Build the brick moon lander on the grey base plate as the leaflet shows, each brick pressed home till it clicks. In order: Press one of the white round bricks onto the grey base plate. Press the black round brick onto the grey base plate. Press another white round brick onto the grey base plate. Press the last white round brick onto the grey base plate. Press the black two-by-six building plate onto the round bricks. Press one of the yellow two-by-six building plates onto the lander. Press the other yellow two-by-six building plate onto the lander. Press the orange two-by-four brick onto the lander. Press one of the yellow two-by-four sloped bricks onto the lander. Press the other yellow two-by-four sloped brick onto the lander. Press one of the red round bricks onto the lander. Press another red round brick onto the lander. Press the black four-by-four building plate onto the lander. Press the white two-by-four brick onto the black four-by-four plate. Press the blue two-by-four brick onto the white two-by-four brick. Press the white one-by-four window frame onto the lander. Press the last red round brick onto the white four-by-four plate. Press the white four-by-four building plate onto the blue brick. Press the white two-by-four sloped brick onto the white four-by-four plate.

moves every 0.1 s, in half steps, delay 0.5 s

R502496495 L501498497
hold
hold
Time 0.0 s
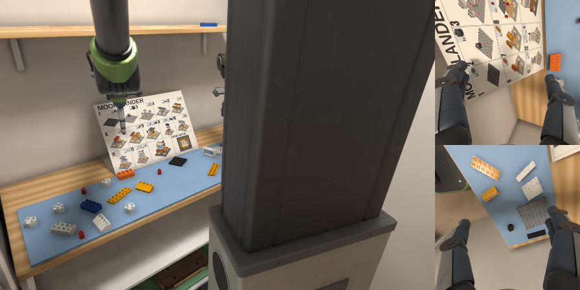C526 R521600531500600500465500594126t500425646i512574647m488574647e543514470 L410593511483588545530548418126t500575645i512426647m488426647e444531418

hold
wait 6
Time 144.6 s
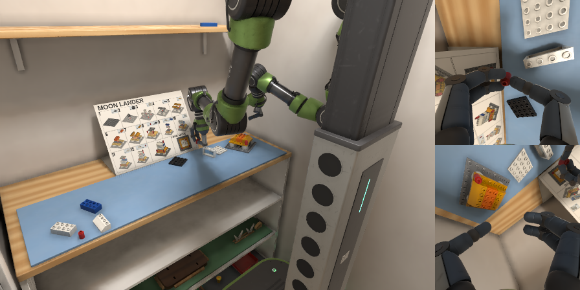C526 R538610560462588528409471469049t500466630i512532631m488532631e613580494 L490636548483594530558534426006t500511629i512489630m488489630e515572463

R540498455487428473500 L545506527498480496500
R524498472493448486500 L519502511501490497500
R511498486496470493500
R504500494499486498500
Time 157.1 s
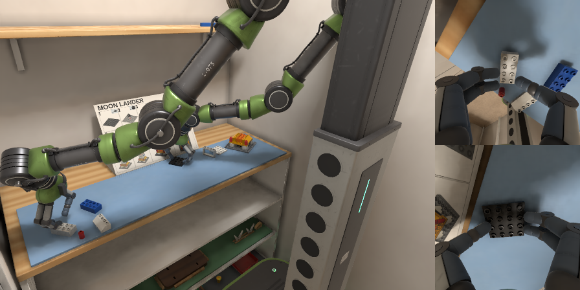C526 R464649522501600500595500468045t500468630i512530631m488531631e562567503 L391639412500600500519500598023t500520630i512481631m488481631e469561413

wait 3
R509490504498504501500
R521480512498510501500
R552460532500528500500
R586440551500548500500
R618424571500568500500
R640416587500584500500
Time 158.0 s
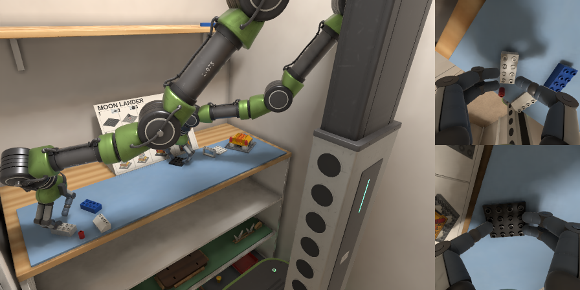C526 R464648522500600500595500468044t500469629i512530631m488530631e562567503 L391639412500600500519500598023t500520630i512481631m488481631e469561413

R652414594502592499500
R657418598502598499500
R658432597502602499500
R658452597501606497500
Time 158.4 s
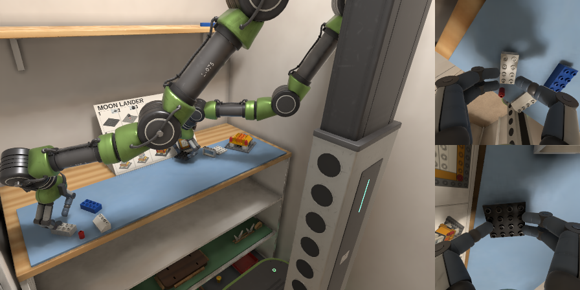C526 R475640529500600499585500448044t500469629i512530631m488530631e574573503 L391639412500600500519500598023t500520630i512481631m488481631e469561413

R658486597501608497500
R656516596501608497500
R645538588501602497500
R626546578501590497500
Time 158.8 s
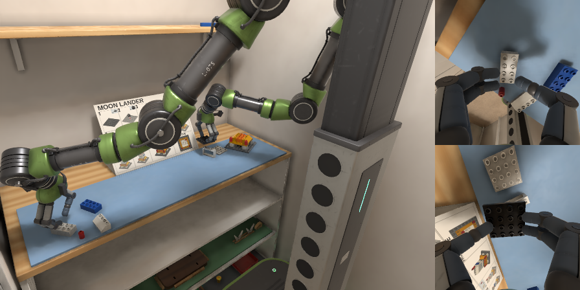C526 R499627545499600500547500412044t500469629i512530631m488530631e590578502 L391639412500600500519500598023t500520630i512481631m488481631e469561413

R593540556501566497500
R561528537501542497500 L502498499
R531516518
hold
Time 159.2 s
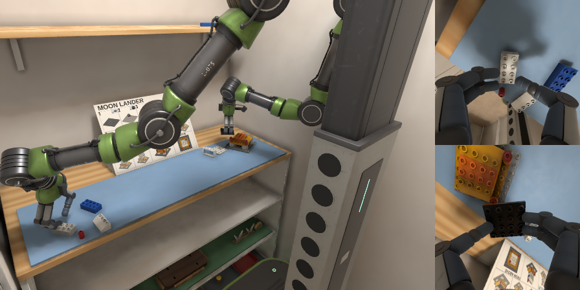C526 R524627560499600499489499401044t500469629i512530631m488530631e598579502 L391639412500600500519500598023t500520630i512481631m488481631e469561413

hold
R503500501502502499500
hold
hold
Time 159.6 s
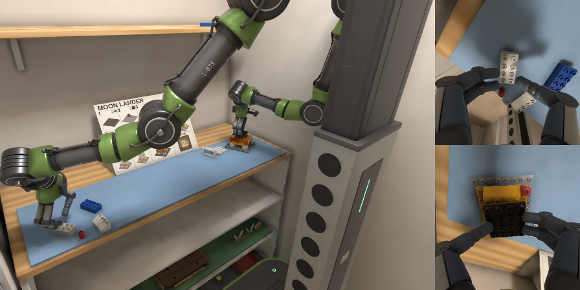C526 R536633568500600500460500408044t500469629i512530631m488530631e600580503 L391639412500600500519500598023t500520630i512481631m488481631e469561412

R502498499
R502500499498500501500 L502502499
R501502497 L502512499
R504504498 L502520499
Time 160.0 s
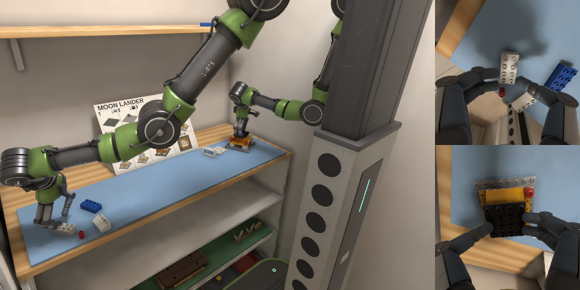C526 R537633568501600500459501409044t500469629i512530631m488530631e600580503 L391639411500600500519500598023t500520630i512481631m488481631e469561412

R504506498 L504528498
R504506498 L504526500
R502506499 L502520499
R502504499 L502512499t500494500i500505500m500505500
R503504501
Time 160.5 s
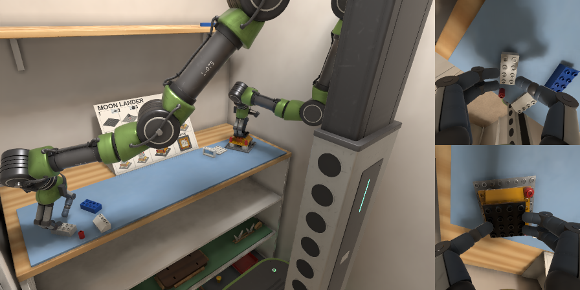C526 R536634568501600500459500409044t500469629i512530631m488530631e600579503 L391641411500600500519500598023t500520630i512481631m488481631e468560412

R503504501 Li500505500m500505500
R504506500 Lt500494500i500505500m500505500
R504508498 Lt500498498i500501499m500501499
R505514497499500498500 Lt500495497i500503498m500503498
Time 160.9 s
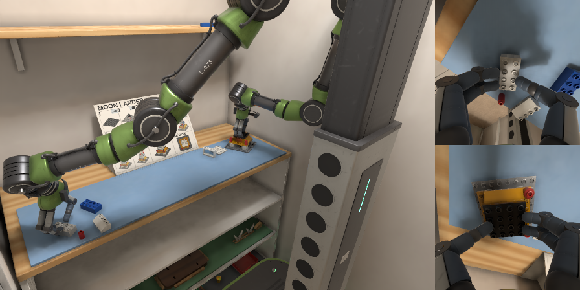C526 R536635568501600500459500409044t500469629i512530631m488530631e600579503 L391645411500600500519500598021t500519630i512481631m488481631e466558412

R505520497 Lt500493495i500504497m500504497
R507526496497500499500 Lm500505497
R508530498497500499500 Li500505498
R510536497
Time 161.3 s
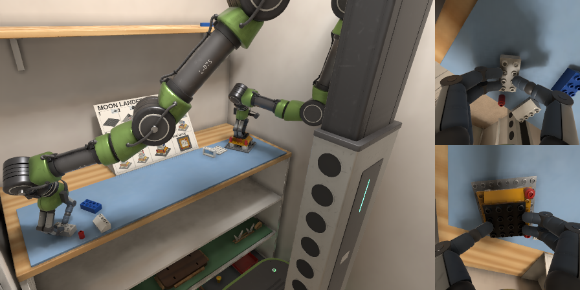C526 R536635568500600500458500409044t500469629i512530631m488530631e600579503 L391645411500600500519500598014t500516631i512484631m488485632e466558412

R512542496496500497500
R511546495 L502498504
R511548495494500496500
R511548495
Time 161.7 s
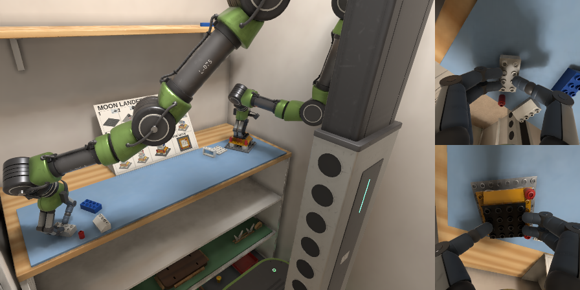C526 R536636568501600500458500409044t500469628i512530630m488530629e600579503 L391645411500600500519500598015t500516630i512484631m488484631e466558412

hold
hold
hold
hold
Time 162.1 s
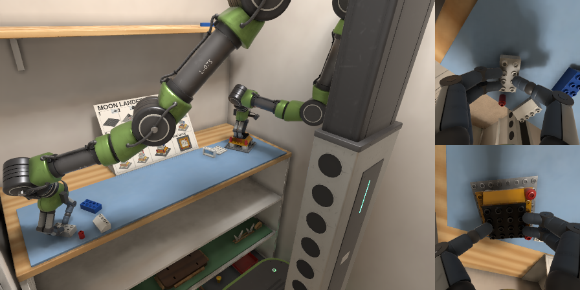C526 R536637568501600500458501409045t500469626i512530628m488530628e599579503 L391645411500600500519500598015t500516630i512484631m488484631e466558412

hold
L499498507
hold
hold
L501498506
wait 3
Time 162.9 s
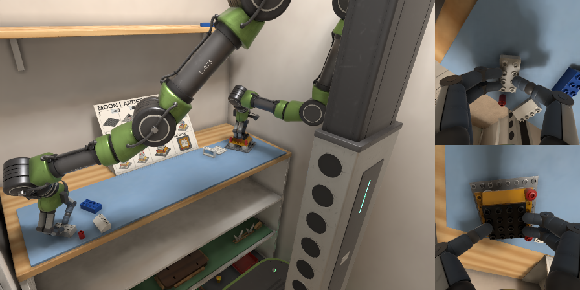C526 R536637568501600500458501409045t500469626i512530628m488530628e599579503 L391645411500600500519500598015t500516630i512484631m488484631e466558412

R507520496497500499500t500504501i500497501m500497501 L507492510500498500500
R504502498500500500500t500499500i500499500m500499500 L515484521
R502498499t500499502i500501502m500501502 L539468547500496500500
R503494501t500498503i500502503m500502504 L565450572
R503484501 L596438597500496500500
R505472497t500503502i500501501m500501501 L613432614
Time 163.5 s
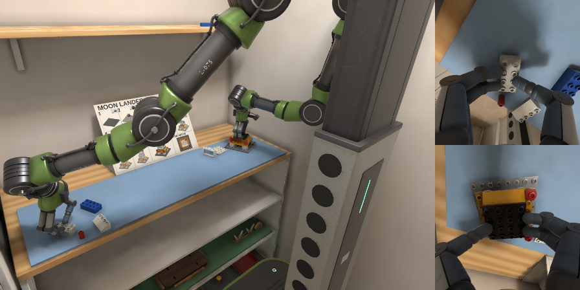C526 R536637568501600500458501409045t500469626i512530628m488530628e599579503 L391645411500600500519500598015t500516630i512484631m488484631e467559412

R514458493500496500500t500512501 L623432624
R529450486500490500500 L625434630500500500500
R557462471498478501500t500512500m500501500 L626436631500504500500
R586480457499468503500t500500499i500497500m500497500 L626442631502506499500
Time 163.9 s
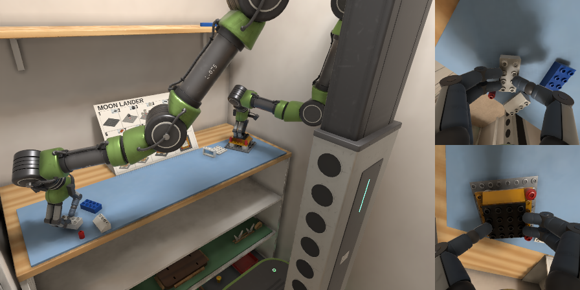C526 R536636568501600500458501409047t500467628i512531630m488531630e600580503 L397640420500600500517500599015t500516630i512484631m488484631e481569418

R613502444499460503500t500501498i500494499m500494499 L626456631502510499500
R626516439501458502500t500504500i500493500m500493500 L626472631502512499500
R622526441501460502500t500504501i500488500m500488500 L626486631502514499500
R609530445500466500500t500504501i500488500m500489500 L624496632502516499500
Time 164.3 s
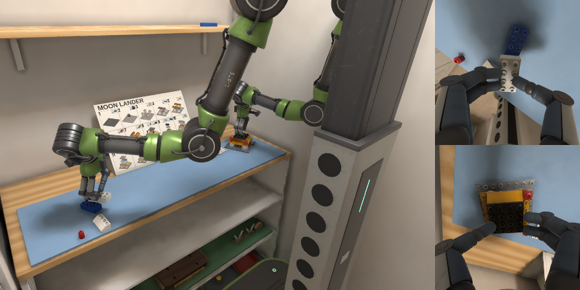C526 R539630566501600500461501408038t500477630i512532631m488532630e604580500 L416629440499600499516501599015t500516630i512484631m488484631e502578425

R579526461500476500500t500501500i500499500m500499500 L623500633502520499500
R549518473500484500500t500506498i500499499m500499499 L623502633502522499500
R523510488t500501500i500499500m500500501 L623502633502522499500
Rt500502499i500496499m500496499 L623502633502520499500
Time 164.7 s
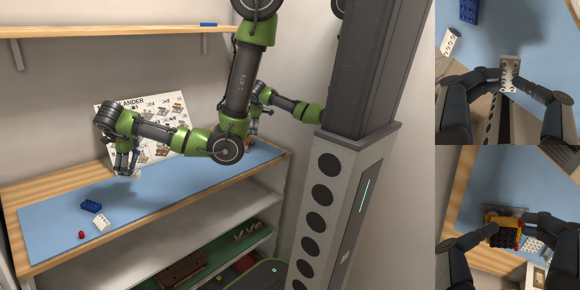C526 R556630558500600500482500402028t500481629i512526630m488526630e623579485 L436623462499600499522501598015t500516630i512484631m488484631e518580427

Rt500502498i500495499m500495499 L624502632502520499500
Rt500499500i500499500m500499500 L624500632504520498500
Rt500501500m500499500 L624500632504518498500
Rt500498502i500499501m500498501 L624500635504516498500
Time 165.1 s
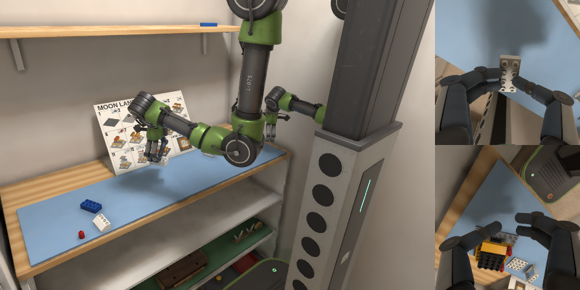C526 R569634552500600500496500400018t500485629i512520630m488520630e632576476 L456622483499600499532501595015t500516630i512484631m488484631e525580425

R501500497t500500501i500499500m500499500 L625502634502512499500
Rt500503499i500497499m500498499 L624500635502510499500
Rt500499500i500499500m500499500 L625500634
L625500634
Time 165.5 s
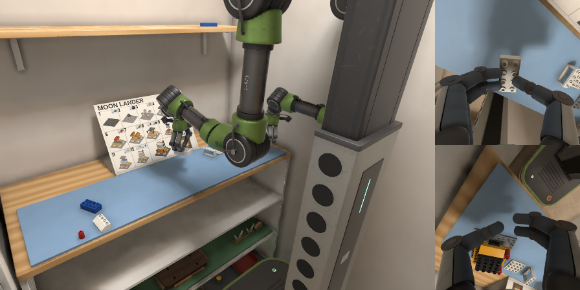C526 R570634551500600500497500400014t500486628i512516630m488517630e632576475 L476622505499600499543501590015t500516630i512484631m488484631e525580426

L625502634
L625504634503498501500
L624512635503496501500
L622520631503492501500
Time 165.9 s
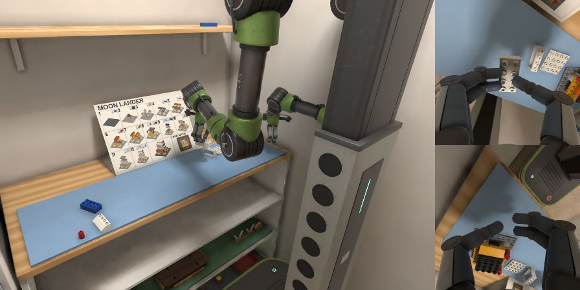C526 R569634551500600500497500400012t500486628i512515630m488515630e632576475 L496623527500600499549501587015t500516630i512484631m488484631e521580435

L613526622504492498500
L600526606504492498500
L572522578
L547514548503496501500
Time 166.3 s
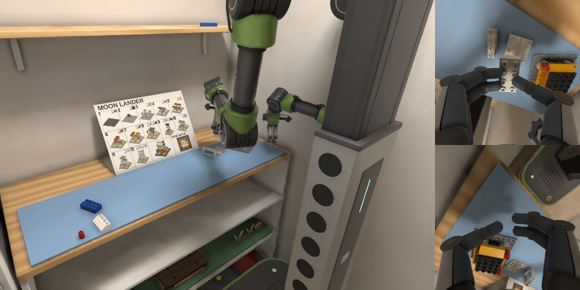C526 R570634551500600500497500400014t500484629i512515630m488515630e632576475 L513623546499600499549501587015t500516630i512484631m488484631e521578447

L521508523
L509502509502498499500
hold
hold
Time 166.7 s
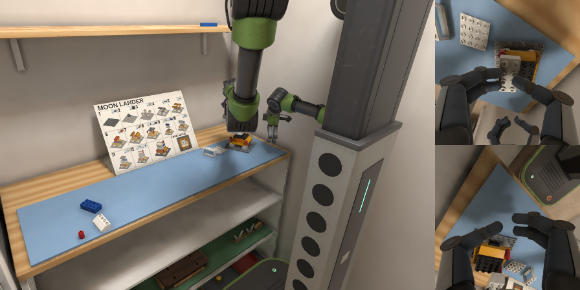C526 R570634551500600500497500400014t500484629i512515630m488515630e632576475 L534627568500600500545500589015t500516630i512484631m488484631e526571467

hold
hold
hold
L499498494
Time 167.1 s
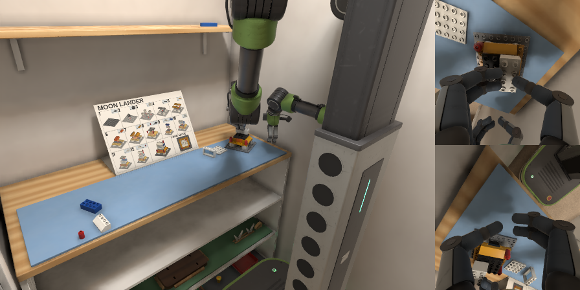C526 R570634551500600500497500400014t500484629i512515630m488515630e633576475 L538629573499600500544500590015t500516630i512484631m488484631e527569470

L498498492
R498500496
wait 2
R499498498
hold
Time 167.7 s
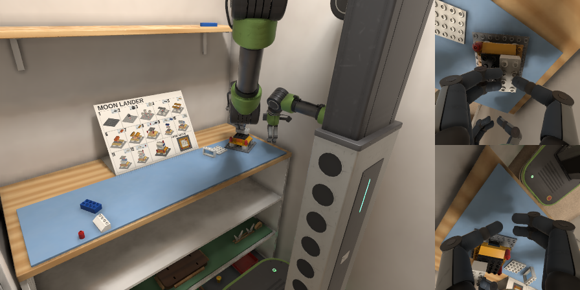C526 R570634551500600500497500400014t500484629i512515630m488515630e632576475 L538629573500600501544499590015t500516630i512484631m488484631e527569470

L500500496
L502500495501500502500
L503500492
hold
L500502496
L501504497
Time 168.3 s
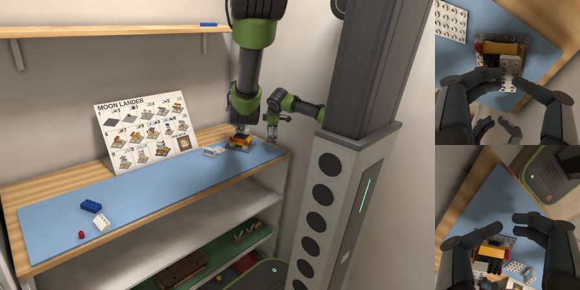C526 R569634551500600500497500400014t500484629i512515630m488515630e632576475 L538629572500600501544499590015t500516630i512484631m488484631e527569469

L499506498
hold
L498504496
L500504496498500501500
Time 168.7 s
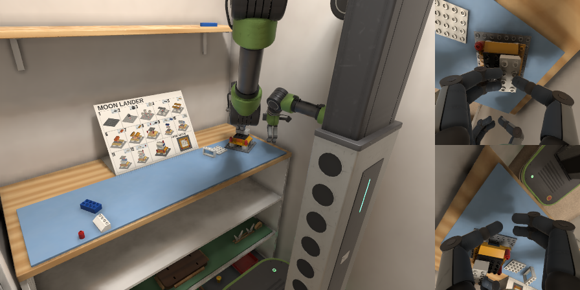C526 R569634551500600500497500400014t500484629i512515630m488515630e632576475 L538629571499600501544500590015t500516630i512484631m488484631e527570469

L500508496
L499514494
L498520492
L497526490497500499500
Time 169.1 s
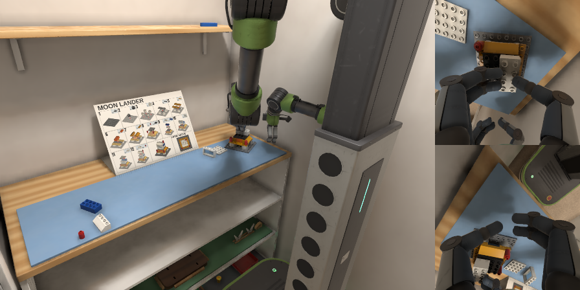C526 R569634551500600500497500400014t500484629i512515630m488515630e632576475 L538630572499600501544500590015t500516630i512484631m488484631e527570469

L498532487496500500500
L497538486
L496544484
L496540484494500501500
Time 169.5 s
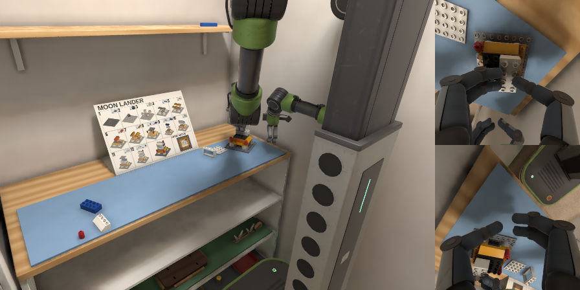C526 R569634551500600500497500400014t500484629i512515630m488515630e632576475 L538630572499600501544500590015t500516629i512484631m488484630e527569469

hold
hold
hold
L499518489498500501500t500494499i500504499m500504499
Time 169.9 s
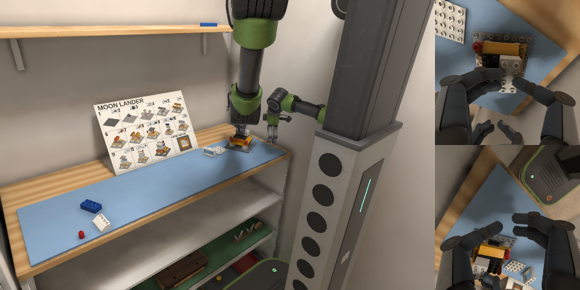C526 R570634551500600500497500400014t500484629i512515630m488515630e632576476 L538632572499600501544500590015t500516628i512484630m488484630e527569470

L500502496500500500500t500498500i500502500m500502500
L500498496t500501500i500499500m500499500
L500494496t500502500i500498500m500498500
L500486496
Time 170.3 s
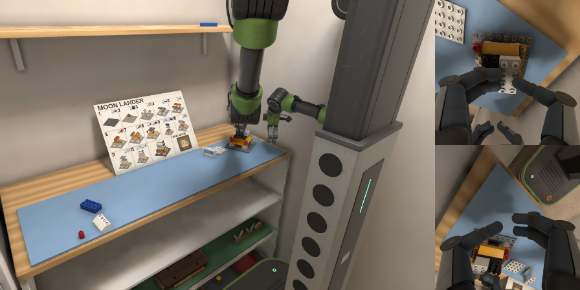C526 R570634551500600500497500400014t500484629i512515630m488515630e632576476 L538632572499600500544500590015t500516627i512484630m488484629e527569470

L498474496i500499500m500499500
L489464487i500499500m500499500
L475462472501504502500t500502502m500499501
L445472445500506500500i500499501
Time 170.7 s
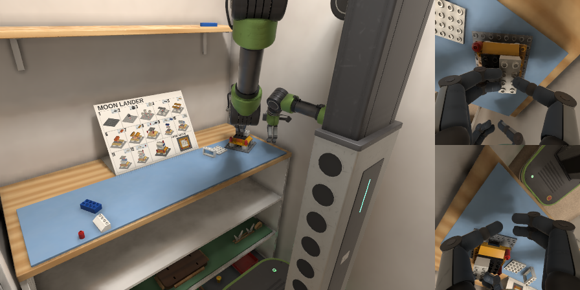C526 R569635552500600500497500400014t500484629i512515630m488515630e632576476 L538632572499600500544500590016t500517627i512483630m488483629e527570469

L417484419500510500500t500502502m500499501
R491498496 L392494395500510500500
R476498492500502500500 L379496384500510500500i500499500
R442498487500506500500 L373498376500510500500
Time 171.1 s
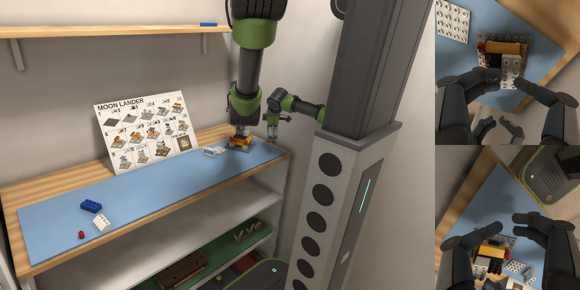C526 R569634551500600500497500400014t500484629i512515630m488515630e632576475 L537627570499600501544500590019t500518627i512482630m488482629e527570467

R403500481500510500500 L372498374
R364500474500516500500 L372500374498506501500m500499500
R337498470500524500500 L372500374
R322498466500530500500 L372500374498500501500
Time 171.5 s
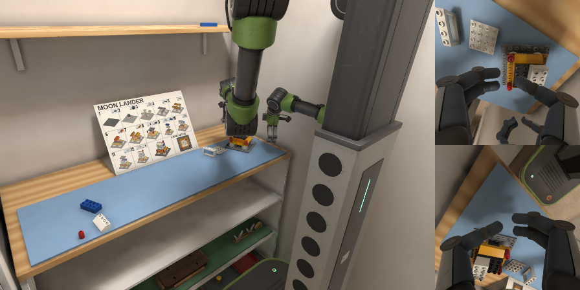C526 R568634551500600500497500400014t500484629i512515630m488515630e632576476 L521625555499600501549500587022t500520629i512481631m488481630e522576454

R317496464500536500500 L371500372
R316496463500542500500 L371500372498494501500
R318496463500546500500 L372498374498492501500
R331496466498544501500 L370498375498490501500
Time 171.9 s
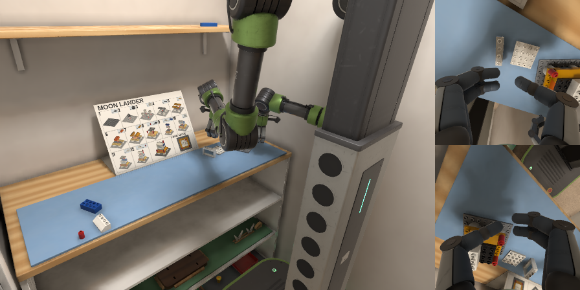C526 R549635548500600500488500401014t500484629i512515630m488515630e623579489 L500625535499600501552499585022t500520629i512480631m488481630e520579439

R354496472498540501500 L372500374497490499500
R396496480499530503500 L370500375498488501500
R436496488501520502500 L370498375498488501500
R471498492 L370498375498488501500
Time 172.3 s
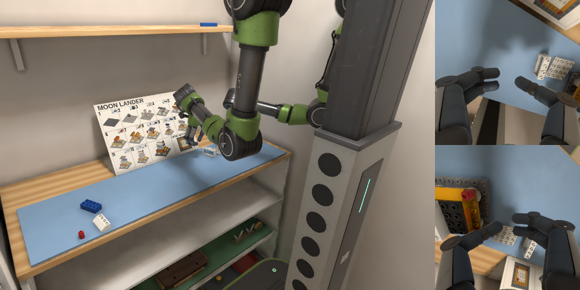C526 R523635543500600500470500405014t500484629i512515630m488515630e603580498 L481625517499600501551499586023t500520629i512480631m488480630e521580431

R489498496 L372498374498488501500
L372504374496490502500
L370510375496490502500
L370522375
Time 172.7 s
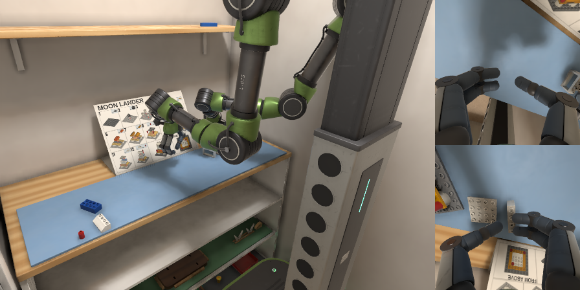C526 R499634538500600500449500414014t500484629i512515630m488515630e574573504 L457625494500600501545499589023t500520629i512480631m488480630e520580429

L370534375
L370542375498498501500
L373546376
L382544385498502501500
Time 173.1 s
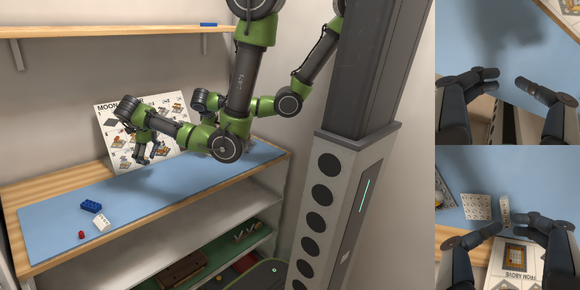C526 R497634538500600500448500415014t500484629i512515630m488515630e572572504 L436626474500600501540499592023t500520629i512480631m488480630e511579430

L398542399
L426530428498504501500
L454520454
L479508477
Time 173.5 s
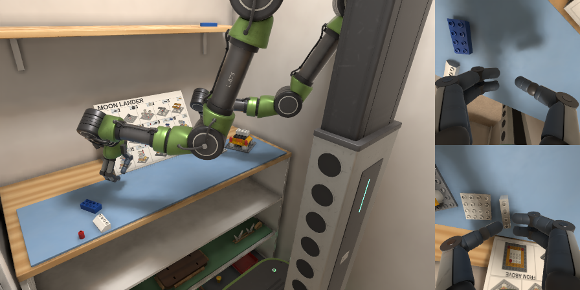C526 R497634538500600500448500415014t500484629i512515630m488515630e572572504 L415632454500600501538499592023t500520629i512480631m488480630e495575428

hold
hold
hold
hold
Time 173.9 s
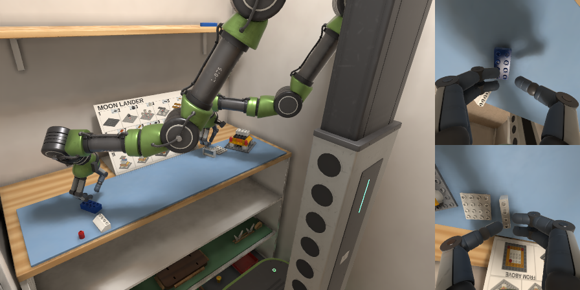C526 R497634538500600500448500415014t500484629i512515630m488515630e572572504 L401639440500600501540499592023t500520629i512480631m488480630e479568425

R502498499
hold
R504498500
L505496502
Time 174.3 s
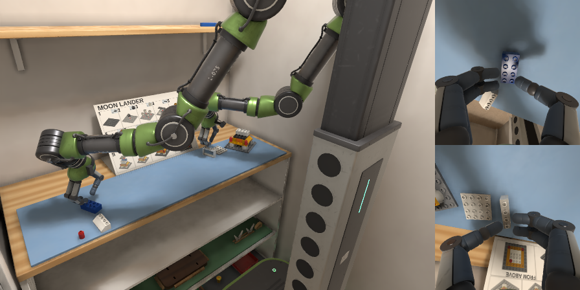C526 R497634538500600500448500415014t500484629i512515630m488515630e572572504 L400639439500600500540500592023t500520629i512480631m488480630e478568424

hold
hold
R503498501
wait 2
R503508501 L503508501
R502518499 L503518501
